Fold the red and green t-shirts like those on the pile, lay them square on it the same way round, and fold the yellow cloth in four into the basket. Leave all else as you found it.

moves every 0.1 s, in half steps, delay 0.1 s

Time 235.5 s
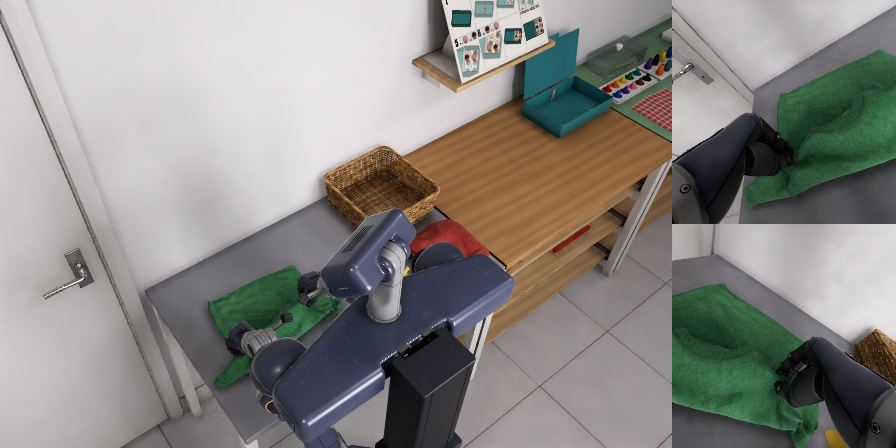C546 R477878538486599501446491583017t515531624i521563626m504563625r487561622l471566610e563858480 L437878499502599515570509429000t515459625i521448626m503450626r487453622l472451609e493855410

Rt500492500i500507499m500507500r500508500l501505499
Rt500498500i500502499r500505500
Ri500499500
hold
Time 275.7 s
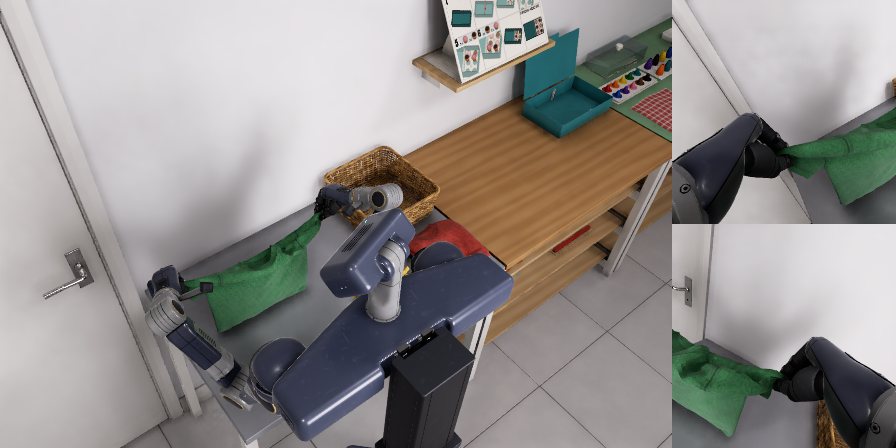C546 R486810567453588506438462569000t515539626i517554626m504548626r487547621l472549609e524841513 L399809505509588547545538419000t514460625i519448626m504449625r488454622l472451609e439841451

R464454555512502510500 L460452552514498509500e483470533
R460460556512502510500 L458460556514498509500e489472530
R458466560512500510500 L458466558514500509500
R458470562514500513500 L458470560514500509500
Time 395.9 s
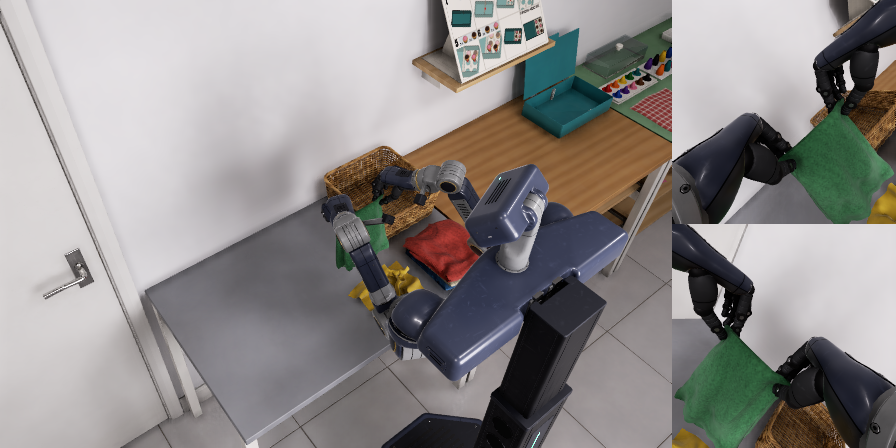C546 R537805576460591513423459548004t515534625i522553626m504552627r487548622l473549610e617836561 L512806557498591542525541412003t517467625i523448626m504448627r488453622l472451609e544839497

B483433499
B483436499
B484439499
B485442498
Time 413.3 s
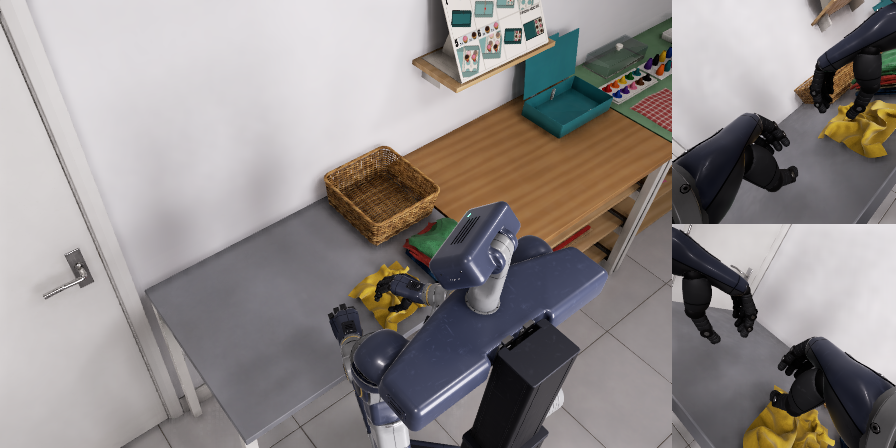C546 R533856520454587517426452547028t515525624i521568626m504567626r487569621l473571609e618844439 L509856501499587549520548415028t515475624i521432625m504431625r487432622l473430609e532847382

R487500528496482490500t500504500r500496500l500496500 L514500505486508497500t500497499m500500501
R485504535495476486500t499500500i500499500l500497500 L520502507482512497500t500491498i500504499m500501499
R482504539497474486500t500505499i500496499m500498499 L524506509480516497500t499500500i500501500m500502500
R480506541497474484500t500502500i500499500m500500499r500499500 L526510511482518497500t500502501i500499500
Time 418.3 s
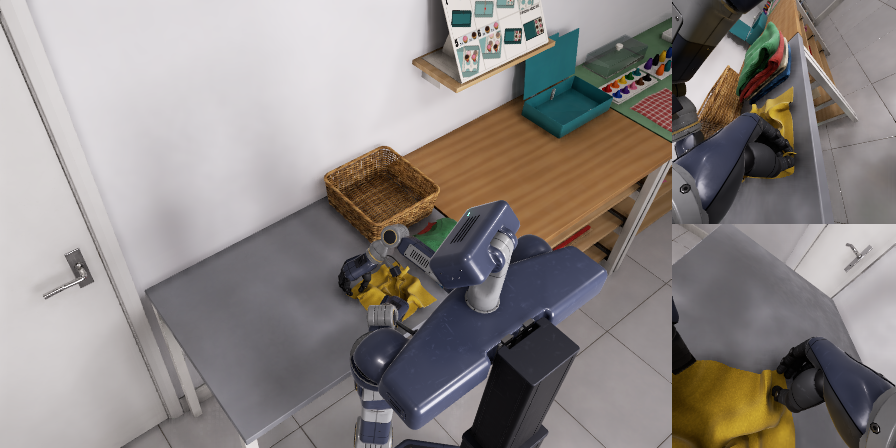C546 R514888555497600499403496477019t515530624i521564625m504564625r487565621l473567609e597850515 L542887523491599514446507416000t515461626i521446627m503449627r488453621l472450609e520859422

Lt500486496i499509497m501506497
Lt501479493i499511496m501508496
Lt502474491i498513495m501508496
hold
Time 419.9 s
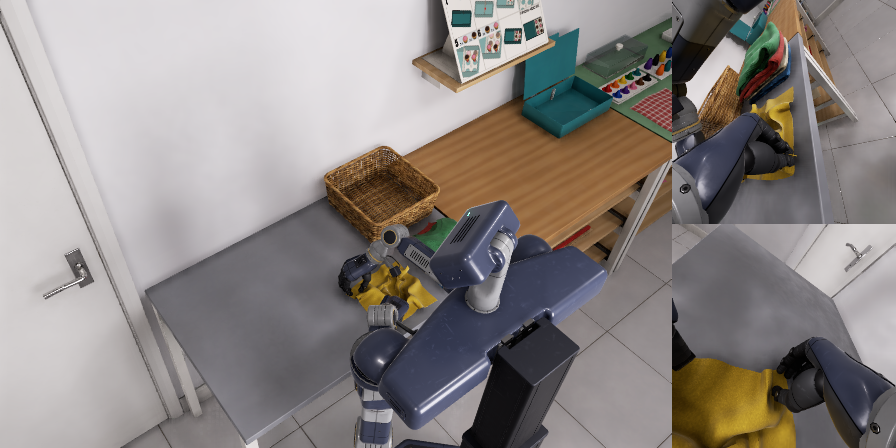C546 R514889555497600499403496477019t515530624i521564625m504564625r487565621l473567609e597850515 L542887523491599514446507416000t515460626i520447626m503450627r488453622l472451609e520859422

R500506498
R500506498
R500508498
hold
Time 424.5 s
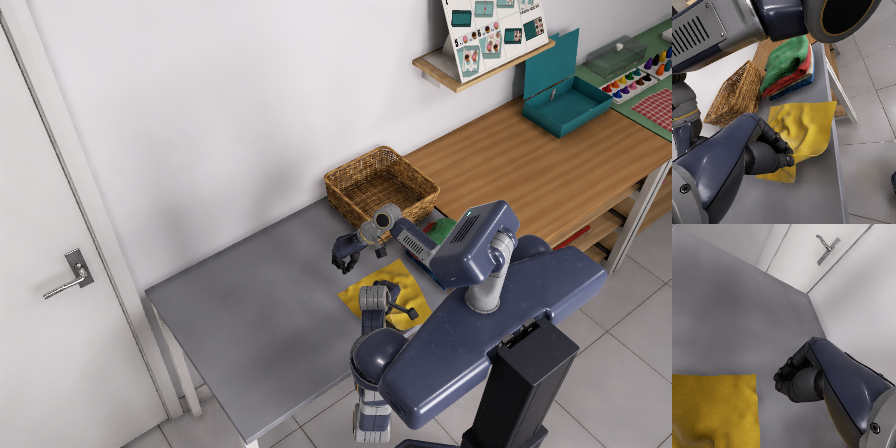C546 R506868559497600500400497494000t513541625i521549625m504550625r487551621l473553609e591845522 L535867521495600507456504411000t515460626i520447626m503450627r488453622l472451609e519858430

hold
hold
hold
hold
hold
hold
hold
hold
hold
hold
hold
hold
hold
hold
hold
hold
Rt501502499
hold
Rt501503499
hold
hold
hold
hold
hold
Rt501503499
hold
hold
Ri501502500
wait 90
Ri500503501
hold
Rt501503499i500502500
Rt501504499
hold
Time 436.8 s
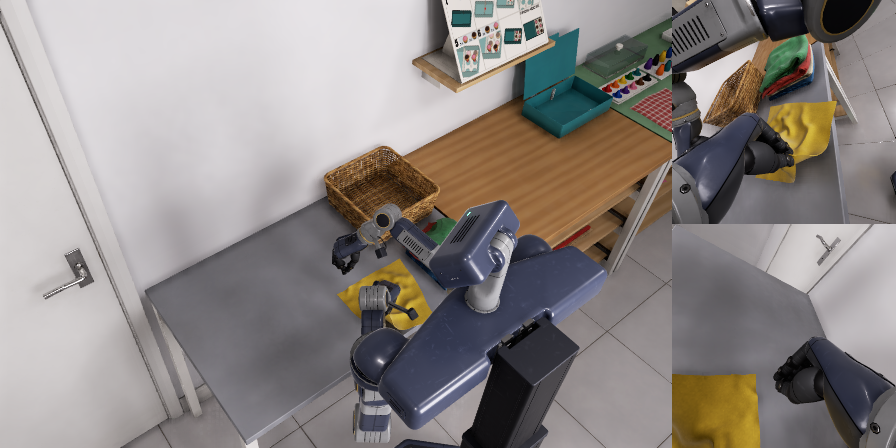C546 R506868559497600500400497494000t513541624i522549625m504550625r487551621l473553609e591845522 L535867521495600507456504411000t515460626i520447626m503450627r488453622l472451609e519858430

Rt501503499
hold
Ri501502500
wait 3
Rm500499499
hold
Rt501504499
Ri500502500
Ri500502500
hold
Ri501504501
Rt501501499i501508502m500502500r500502500l499503500 L500500496
R500500496t500491500i501513502m500511501r500509501l499507501 L500504494
R500504494500502500500t500482500i501520501m500516501r500519501l499515501 L500510492504500502500
R500508490500504500500t500481500i500519499m500517500r500514500l500517500 L500514488506500504500
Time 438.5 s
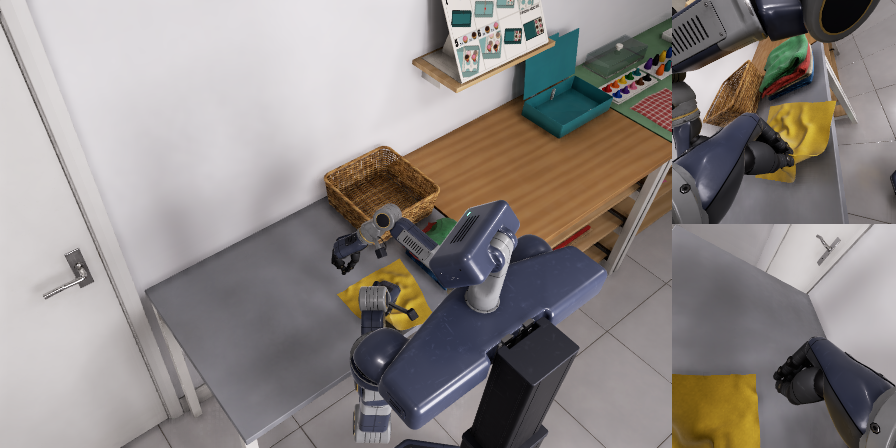C546 R506868559497600500400497494005t513537624i522556627m504557625r487557622l472558610e591846521 L535868520495600508456504411000t515460626i520447626m503450627r488453622l472451609e520858428

R500510488500504500500t501488500i499513498m500511500r500508499 L501520484506500504500
R501512486500506502500r500505499l501507499 L499524480506500504500
R503516486500506502500 L499526480506500504500
R505520486500506500500 L499526480506500504500
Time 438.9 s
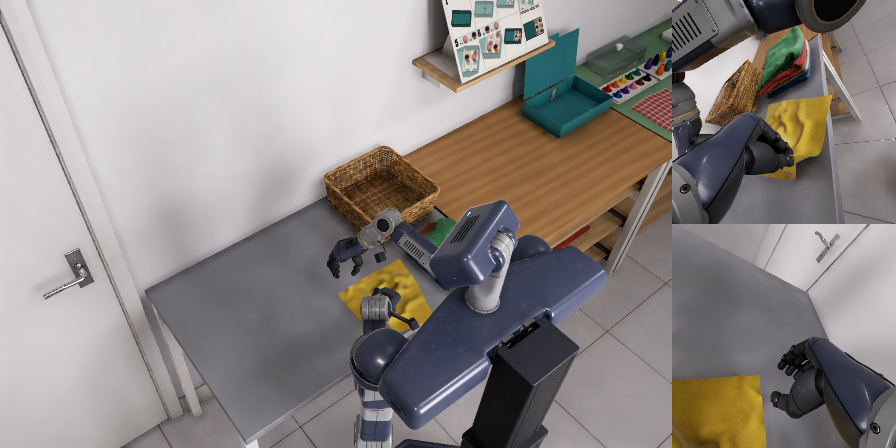C546 R506871557496600499400496498035t514521624i522572626m504571625r487570621l472573609e592848518 L535873517491599512455507411000t515460626i520447626m503450627r488453622l472451609e520859420

R507524486500508500500t501501501i500499500 L499524482
R509526486500508500500 L499522482
R510528488500506500500t501501500i499499499 L497522484
R508528488500506500500 L497518486
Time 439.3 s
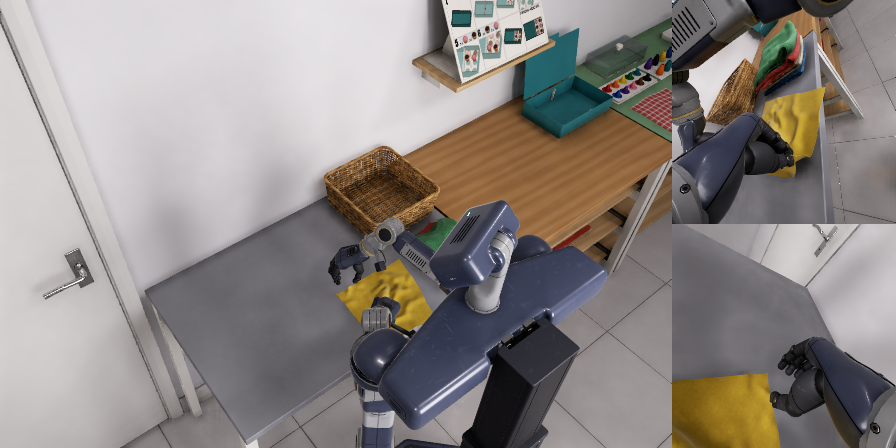C546 R508876554496600499400496503035t515522625i522572626m504571626r487572621l473574609e595851513 L534878514490599514455508411000t515460626i520447626m503450627r488453622l472451609e521858413

R508526488502506500500 L499516486
R506522488 L500510490
R504516490500502500500 L500508492
R504512494
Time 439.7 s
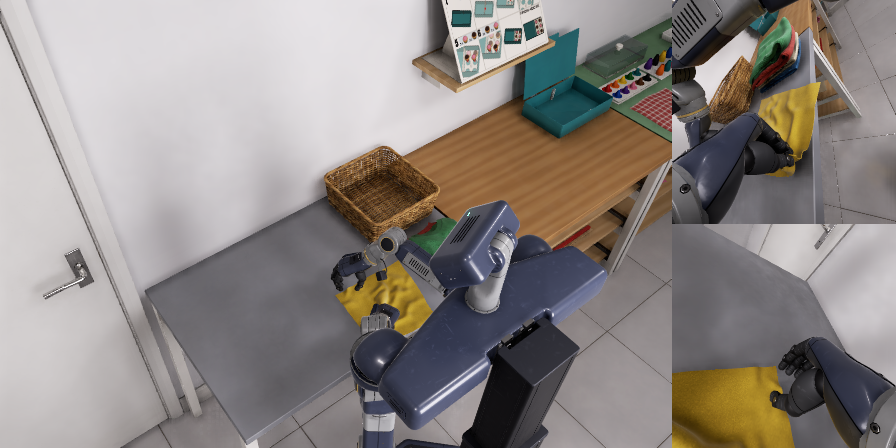C546 R509882552496600500400496506034t515522624i521571625m504571626r487572621l473574609e597853509 L534881512490599514455508411000t515460626i520447626m503450627r488453622l472451609e521858410

R502506496500502500500 L500502498
L500500498
hold
hold
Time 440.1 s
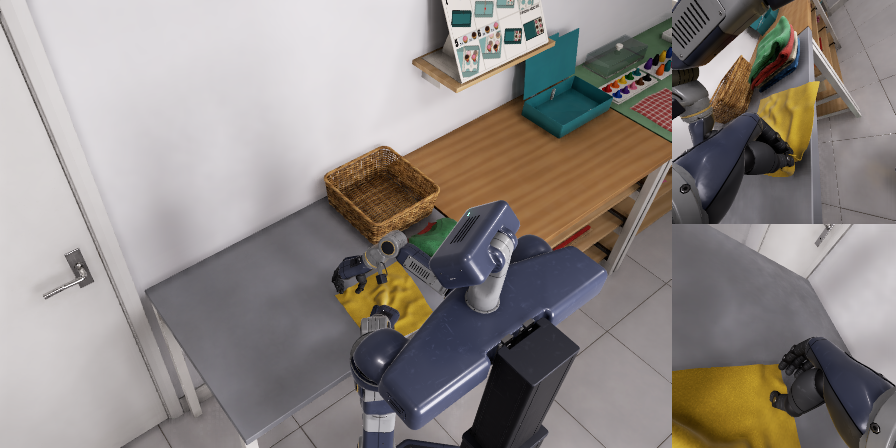C546 R509883552496600500400496508034t515522624i521571625m504571626r487572621l473574609e597853509 L534882511490599514455508411000t515460626i520447626m503450627r488453622l472451609e521858409

R502502498
R502504498
R502510498
R500512498
R500514498
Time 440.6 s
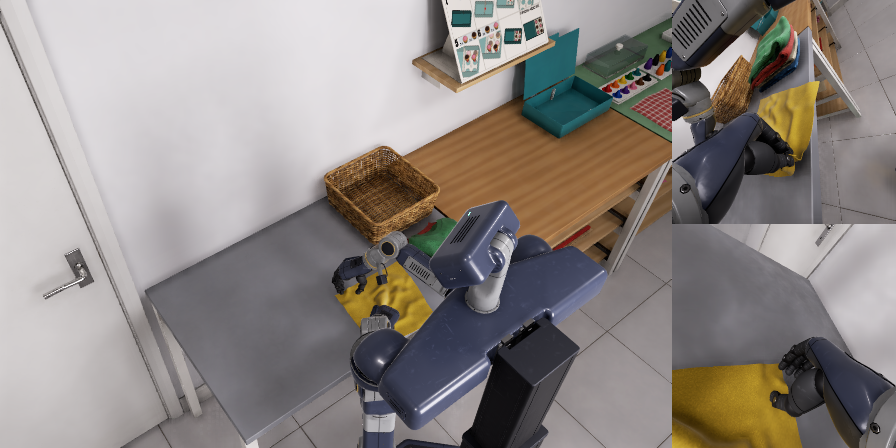C546 R510885552496600500400496508034t515522624i521571625m504571626r487572621l473574609e597853508 L534882511490599514455508411000t515460626i520447626m503450627r488453622l472451609e521858409

R500512498
R500510498
R502506498
R502504498
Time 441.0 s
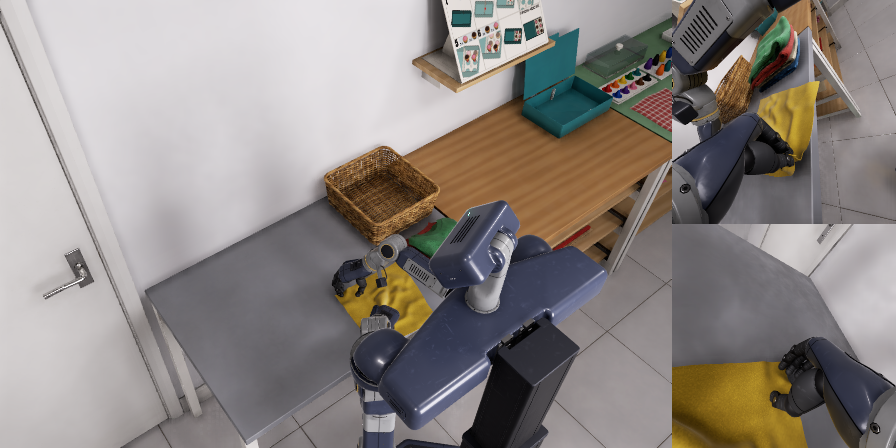C546 R509888552496600500400496507034t515522624i521571625m504571626r487572621l473574609e597854507 L534882511490599514455508411000t515460626i520447626m503450627r488453622l472451609e521858409

R500500500
hold
hold
hold
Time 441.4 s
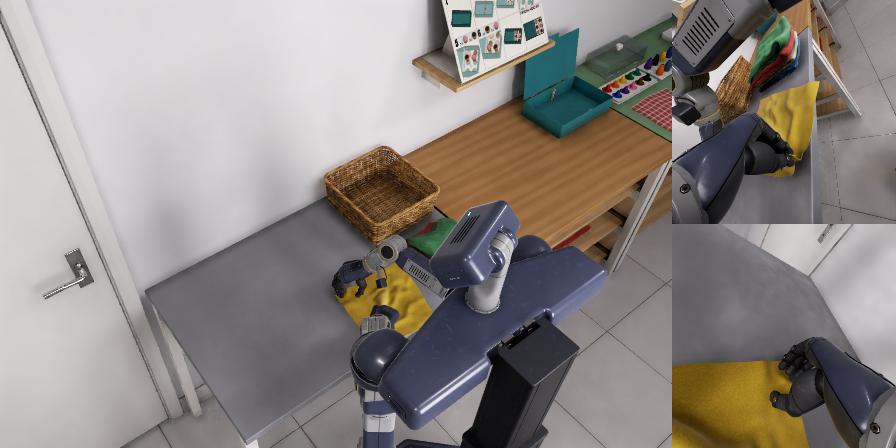C546 R509888552496600500400496507034t515522624i521571625m504571626r487572621l473574609e597854507 L534882511490599514455508411000t515460626i520447626m503450627r488453622l472451609e521858409

R502502498
R502506498
R500508498
R500508498
hold
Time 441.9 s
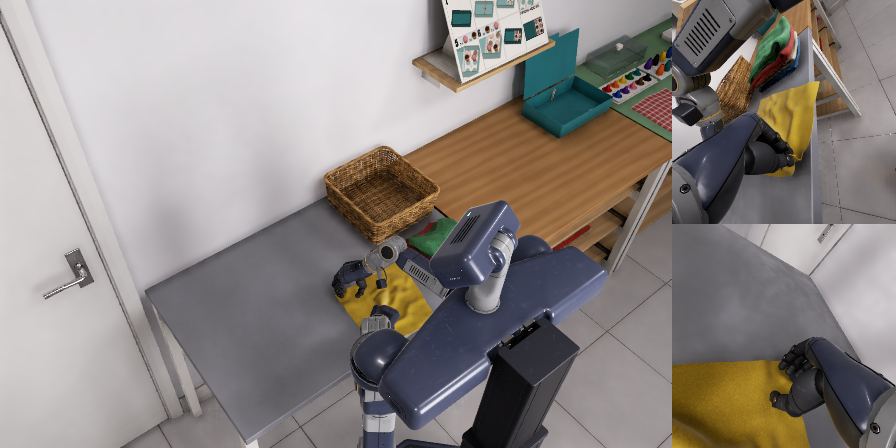C546 R509889552496600500400496508035t515522624i521571625m504571626r487572621l473574609e597854507 L534882511490599514455508411000t515460626i520447626m503450627r488453622l472451609e521858409

hold
hold
Rt499501501
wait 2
R502508498t499501500
hold
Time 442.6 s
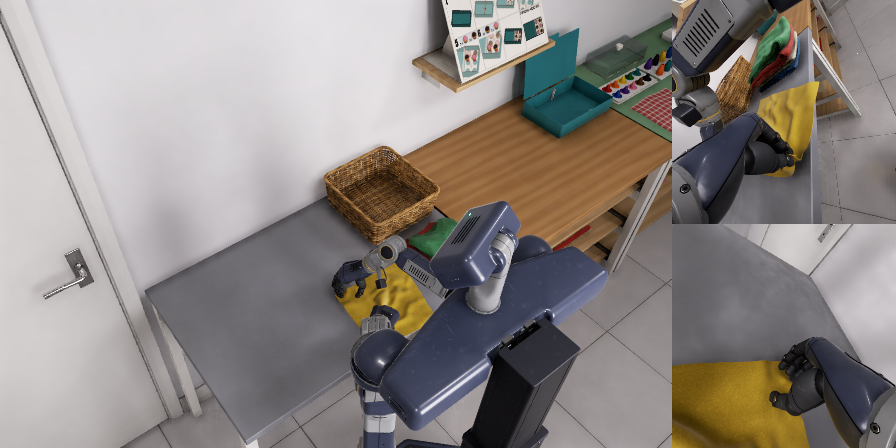C546 R509889552497600500400497508034t515522625i521571625m504571626r487572621l473574609e597854507 L534882511490599514455508411000t515460626i520447626m503450627r488453622l472451609e521858409

R502506498
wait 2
R502506498t500507500i500496501m500494500r500496500l500495500
R504506498
R506506498i500495500m500494500r500496500l500495500
R508506498t500506500i500493500m500494500r500496500l500495500
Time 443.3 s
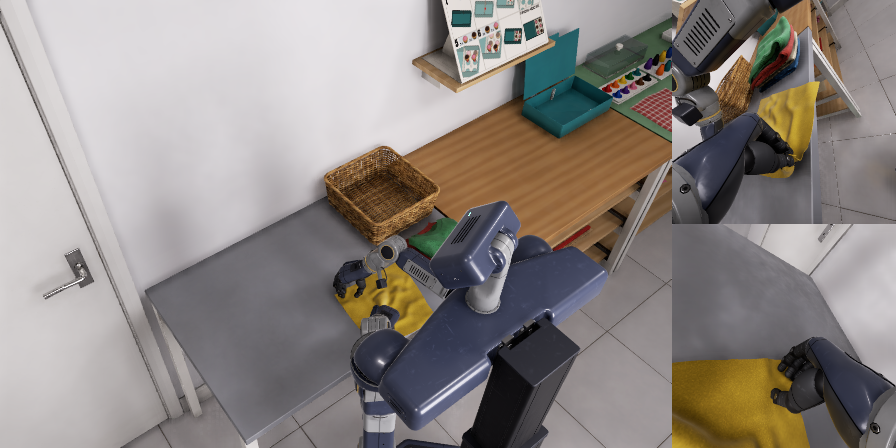C546 R510889552497600500400497508024t515528625i521567626m504565626r487568621l472569609e598854507 L534882511490599514455508411000t515460626i520447626m503450627r488453622l472451609e521858409

R506506496t500505500i500493500m500494500r500496500l500495500
R506506496t499505500i500494500m500494500r500496500l500495500
R506504496t500506500i500493500m500494500r500496500l500495500
R506504496t500506500i500493500m500494500r500496500l500495500
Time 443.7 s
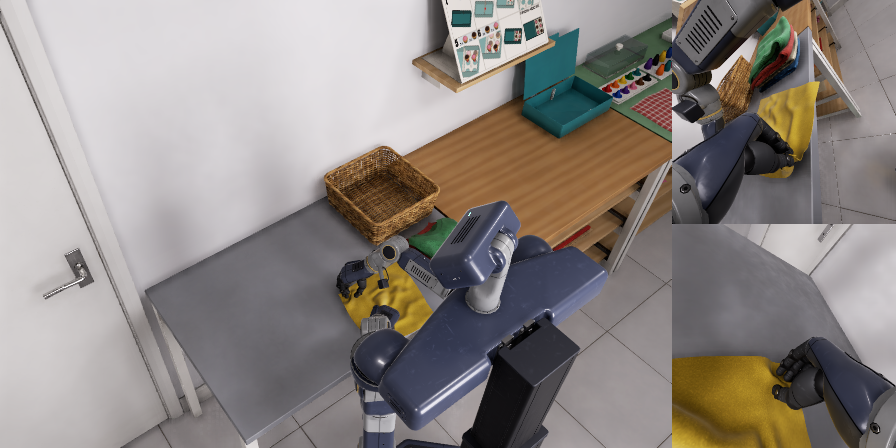C546 R511889552496600500400496508010t515534625i521559626m504557626r487563621l472563609e598854506 L534882511490599514455508411000t515460626i520447626m503450627r488453622l472451609e521858409

R506506496t500506499i500493499m500494499r500496500l500495500
R508506496t500506499i500492499m500494499r500496500l500495500
R508506496t500505500i500494499m500495500r500495500l500495500
R508504498i500493498m500495500r500495500l500495500
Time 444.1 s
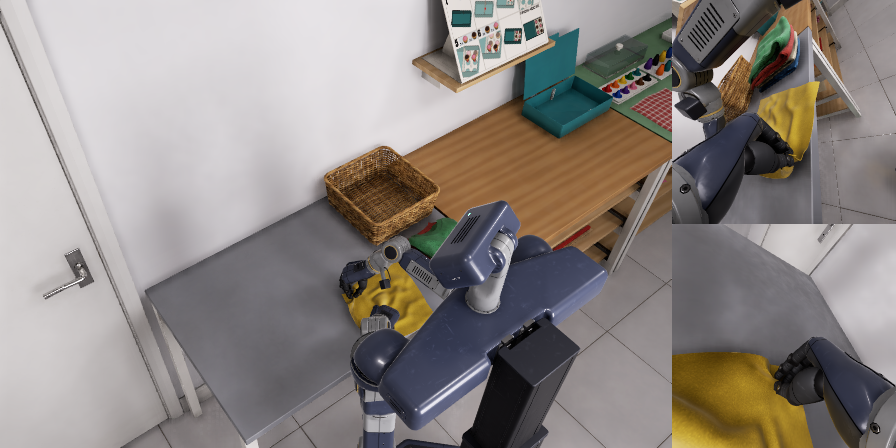C546 R512889552496600500400496508000t515538625i521553626m503552626r487557621l472556609e599854505 L534882511490599514455508411000t515460626i520447626m503450627r488453622l472451609e521858409

R508506498500500498500t501506498m501497499r500491500l500493500
R506508498t501513495i499490496m501495497r500491500
Rt502520492i498487495m501493496
R502508496t502521492i498487495
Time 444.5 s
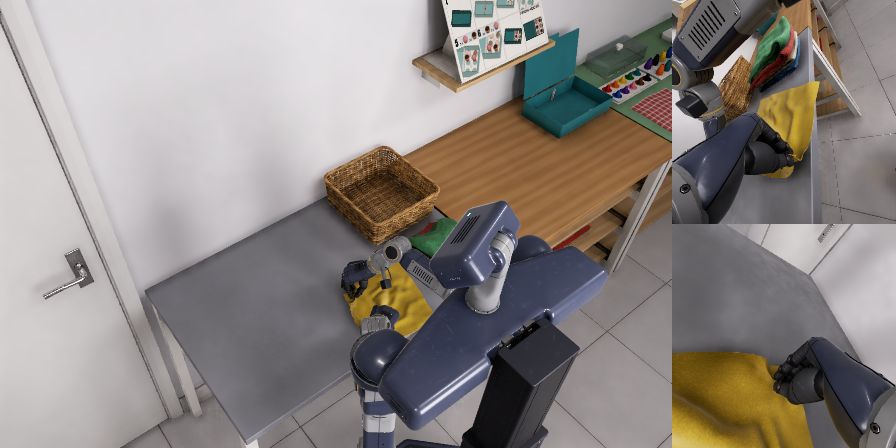C546 R513889552496600501400496508000t515538625i521552626m504550625r487547622l472550609e599855505 L534882511490599514455508411000t515460626i520447626m503450627r488453622l472451609e521858409

hold
R502506496i500486495
hold
hold
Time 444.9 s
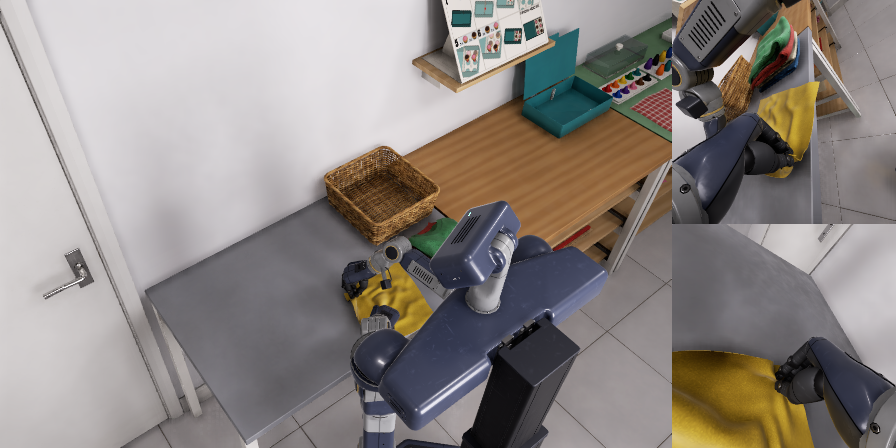C546 R513889552497600501400497508000t514540624i522551626m504549625r487547621l472549609e599855505 L534882511490599514455508411000t515460626i520447626m503450627r488453622l472451609e521858409

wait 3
R502502496 L500498500
R500494498 L500494500
R498482500 L498488502
R496470502 L496484504498500500500
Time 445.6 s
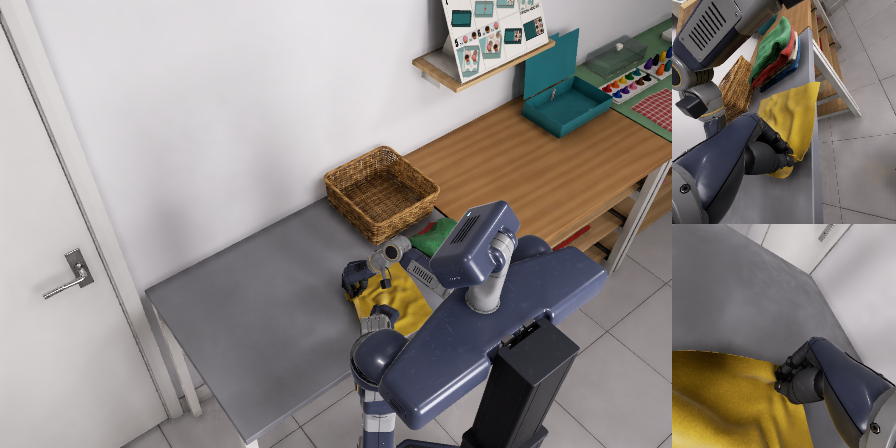C546 R513887552497600500400497508000t515540624i523550626m504548625r487547621l472549609e599854506 L534880512490599514455508411000t515460626i520447626m503450627r488453622l472451609e521858410

R494462504 L494480508498500498500
R492458506 L494476510498500498500
R490456510 L494474512498500498500
R487458514 L493472514496498498500
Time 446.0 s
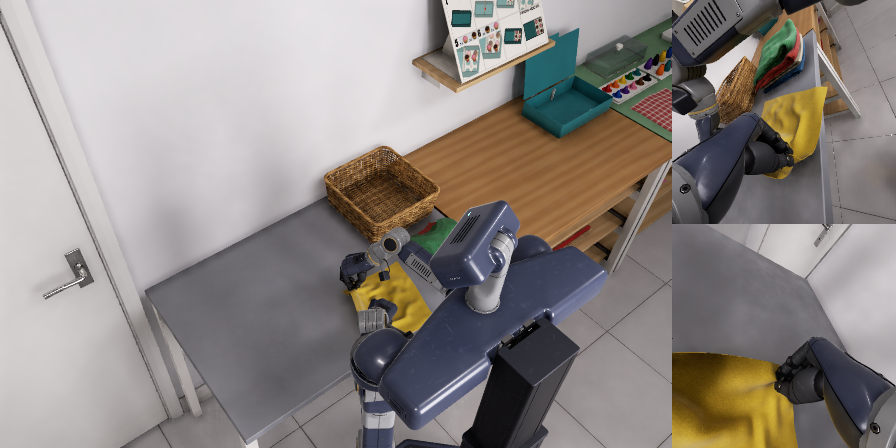C546 R510878554497600500400497508000t515540624i523550626m504548625r487547621l472549609e597852510 L532875514492599512455507411000t515460626i520447626m503450627r488453622l472451609e521858416

R487460516 L493470516496498498500
R485462517 L495470516496498498500
R485466517 L495474514498496498500
R487472516 L495478514498496498500
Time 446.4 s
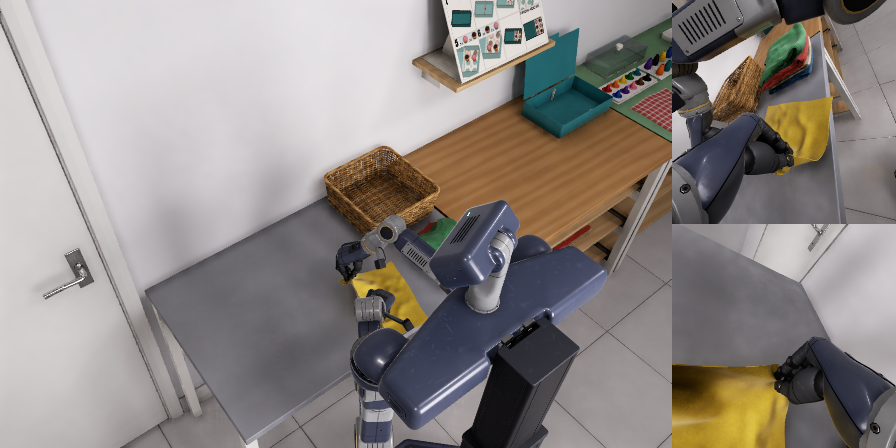C546 R507871558497600500400497508000t515540624i523550626m504548625r487547621l472549609e593849516 L531870518493599510457506410000t515460626i520447626m503450627r488453622l472451609e520859424

R492482510 L498484510498498498500
R496488506 L500488504
L500494500
hold
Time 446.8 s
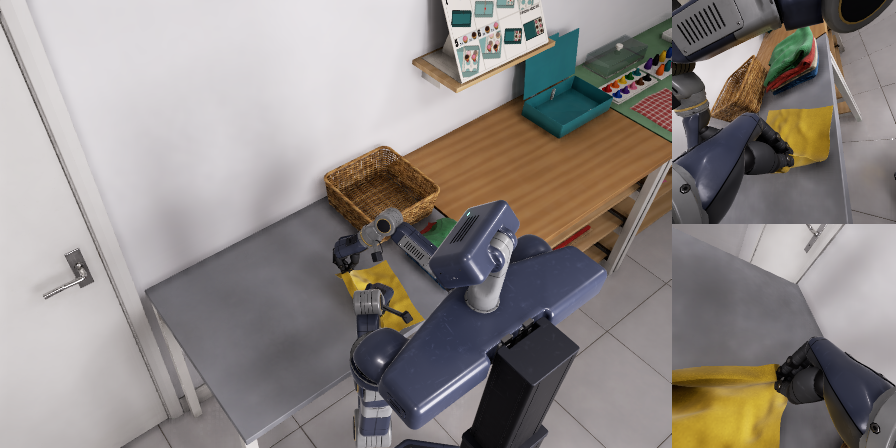C546 R506868560497600500400497508000t515540624i523550626m504548625r487547621l472549609e591847519 L530867519494599509458505409000t515460626i520448626m503450627r488453622l472451609e519858427

hold
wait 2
R494498498 L496498498
R488496500 L492498500498500498500
R476494499 L482496499
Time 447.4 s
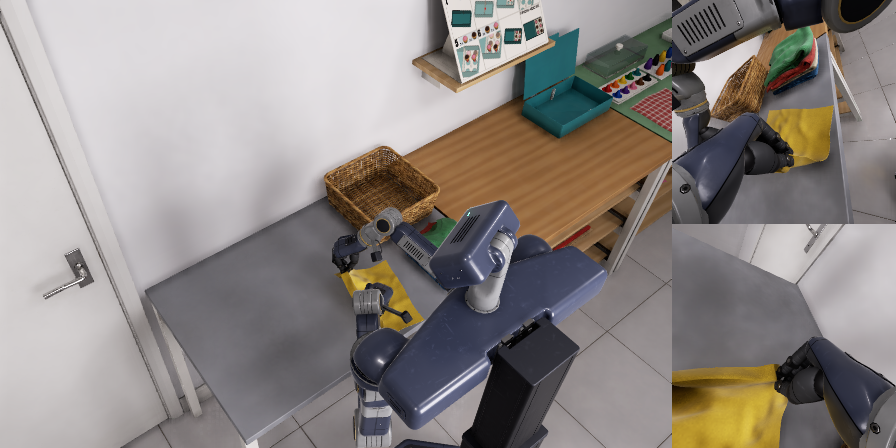C546 R505868560497600500400497508000t515540624i523550626m504548625r487547621l472549609e590847519 L529867519494599508458505409000t515460626i520448626m503450627r488453622l472451609e519858428

R466494499 L472496499498498498500
R458492498 L466494497498498498500
R452492496500500502500 L460496496498500498500
R450492492 L458496490498500498500
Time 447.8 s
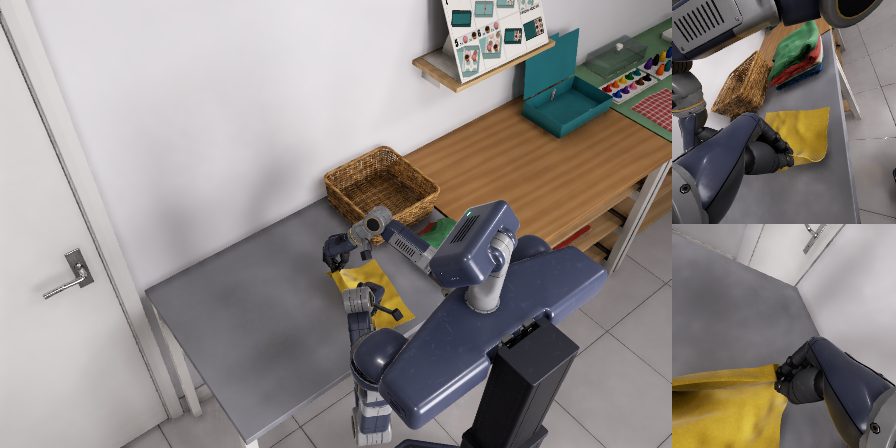C546 R496867560497600500400497507000t515540624i523550626m504548625r487547621l472549609e585843522 L522866519496600507459504409000t515460626i520448626m503450627r488453622l472451609e519858430

R451494486 L459496486
R455496478 L461498478498500500500
R457496474 L461500474
R457498472 L461500472
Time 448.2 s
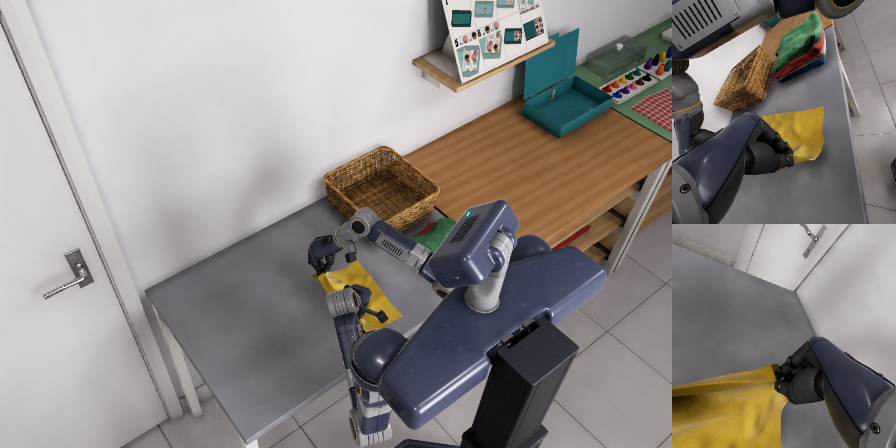C546 R485866556497600500400497507000t515540624i523550626m504548625r487547621l472549609e579840523 L513866515496600506459504409000t515460626i520448626m503450627r488453622l472451609e518858429

R457498470 L461498472
R459498470 L461498472
R457498472 L459500470
R459500470 L459500468
